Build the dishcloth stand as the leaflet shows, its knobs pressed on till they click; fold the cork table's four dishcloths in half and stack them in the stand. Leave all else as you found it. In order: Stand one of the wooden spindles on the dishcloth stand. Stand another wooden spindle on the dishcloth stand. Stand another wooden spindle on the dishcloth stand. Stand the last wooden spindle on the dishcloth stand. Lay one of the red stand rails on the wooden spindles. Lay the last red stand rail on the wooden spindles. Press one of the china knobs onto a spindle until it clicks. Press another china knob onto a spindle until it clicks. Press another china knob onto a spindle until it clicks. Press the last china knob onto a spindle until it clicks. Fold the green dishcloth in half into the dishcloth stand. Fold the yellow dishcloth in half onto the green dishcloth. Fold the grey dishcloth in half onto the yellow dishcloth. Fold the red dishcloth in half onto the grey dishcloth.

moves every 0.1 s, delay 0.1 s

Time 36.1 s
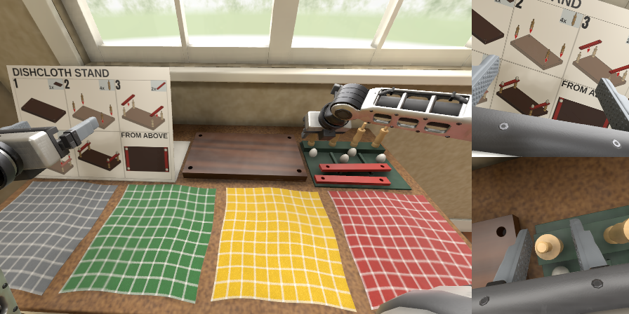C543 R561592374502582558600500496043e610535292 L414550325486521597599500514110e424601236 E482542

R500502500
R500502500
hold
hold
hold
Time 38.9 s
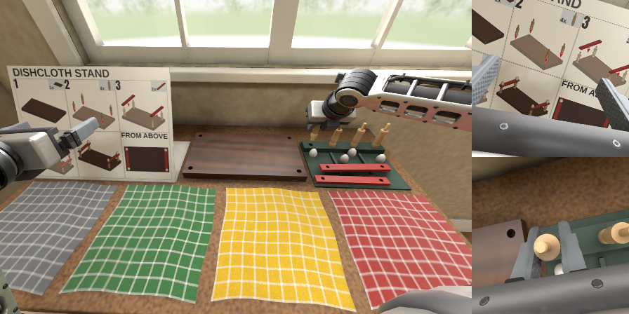C543 R560584374502582558600500497019e610533292 L414550325486521597599500514110e424601236 E482542

R478497503500496500500
R470496504500494500500
R462496504500491500500
R457496505500488500500e480495519
R454498505500486500500
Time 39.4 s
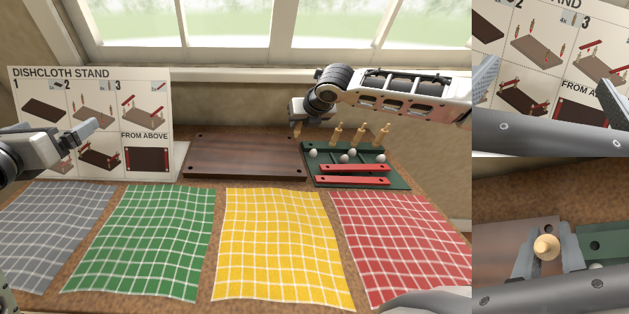C543 R542582376494582557599500511019e602532300 L414550325486521597599500514110e424601236 E482542

R454499505500485500500
R455500505500484500500
R455500505500483500500
R454499504500483500500
R455500504500484501500e475499515
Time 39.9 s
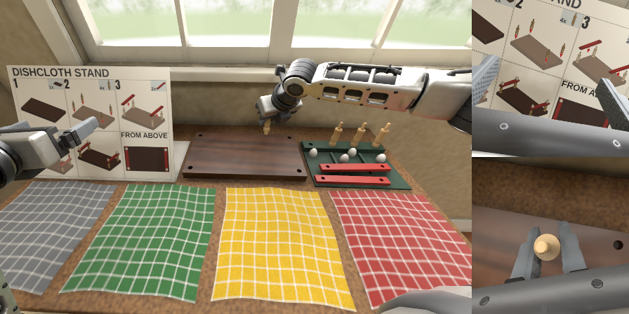C543 R519582379479582553593499538019e592532309 L414550325486521597599500514110e424601236 E482542

R455500504500484501500e474498514
R455500504501484500500e471500514
R455501505501486500500e469502513
R455502506500489500500
R454503506500491500500
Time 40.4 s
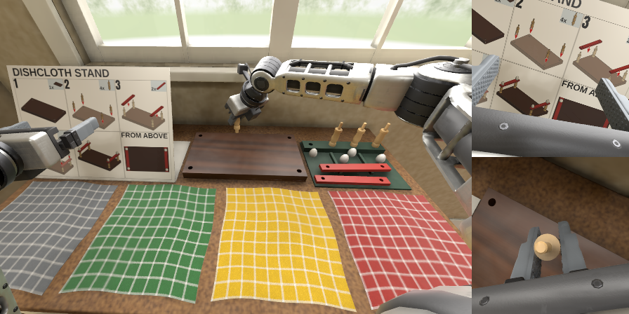C543 R492583382463582544577500564019e572533318 L414550325486521597599500514110e424601236 E482542

R455504507500493500500
R461504507500496500500
R468503505501497500500
R476502504501497501500
R483502503500498501500
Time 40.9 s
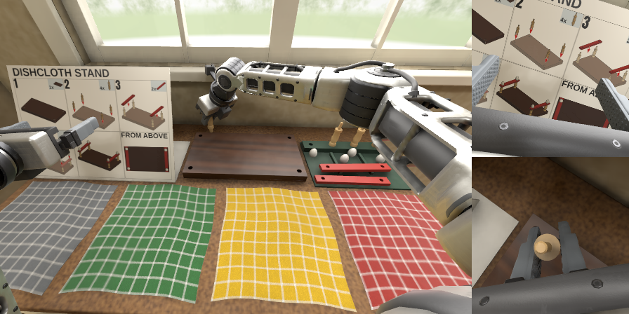C543 R472585385459582541570500571019e553536321 L414550325486521597599500514110e424601236 E482542

R492501502500499500500
hold
hold
R500500500
hold
R497501500
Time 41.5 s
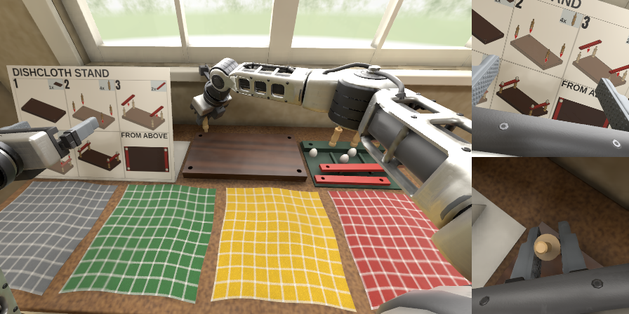C543 R469585385459582540570500572019e551536321 L414550325486521597599500514110e424601236 E482542

R495502500
R491504499
R490504498
R491504499
R493503500
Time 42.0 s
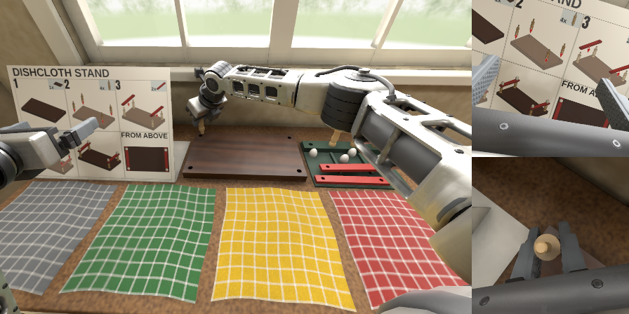C543 R465587385459582540570500572019e547537321 L414550325486521597599500514110e424601236 E482542

Re496497500
hold
hold
hold
R500501499
R499502499
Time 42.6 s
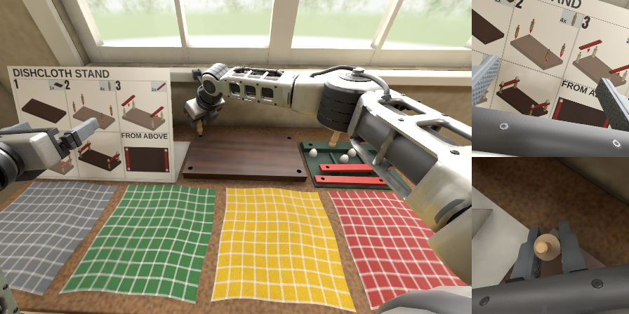C543 R464587385459582540570500572019e546537321 L414551325486521597599500514110e424601235 E482542

R499503499
R500504500
R500503500
R500503500
R500503500
